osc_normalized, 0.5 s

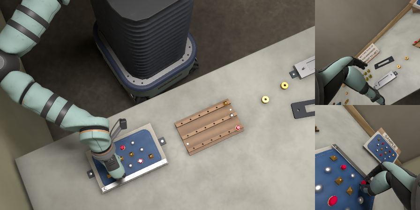R 546 -411 43, 0 0 -100, 99 -16 0, 3, tips 13 27 104, 13 49 105, 6 38 52. L 494 264 295, 0 0 -100, -100 0 0, 81, tips 13 10 103, 18 -89 104, 3 -90 105. Base. Camera 702 -375 1265, -21 13 -97, 54 84 0

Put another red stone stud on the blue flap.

[0.005, -0.004, -0.047, 0.000, 0.000, 0.000, 1.00, 0.000, 0.000, 0.000, 0.000, 0.000, 0.000, 0.000, 0.000, 0.000, 0.000, 0.000, 0.000, 0.000, 0.000, 0.000, -1.00, 0.000, 0.000, 0.000, 0.000, 0.000, 0.000, 0.000, 0.000, 0.000, 0.000, 0.000, 0.000]
